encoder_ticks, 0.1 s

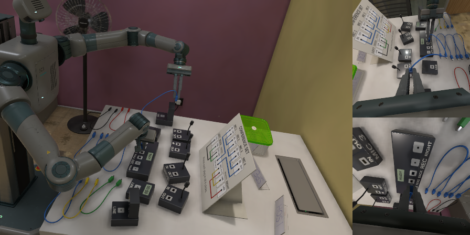R joints 60 34 -57 103 -94 79 149, 602 -54 87, 0 57 -82, -100 0 0, 11. L joints 98 48 -92 80 121 -71 -51, 710 234 232, 10 -57 -82, -99 -16 -1, 11. Torso joints 569. Base. Camera 778 -1199 949, -3 86 -51, 98 12 15
2729,2436,1405,3217,978,2949,3743,11,3161,2589,1005,2961,3423,1235,1464,11,569,0,0,2048

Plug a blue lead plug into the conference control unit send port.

2725,2437,1404,3213,976,2947,3737,0,3160,2589,1005,2960,3423,1235,1464,0,569,0,0,2048
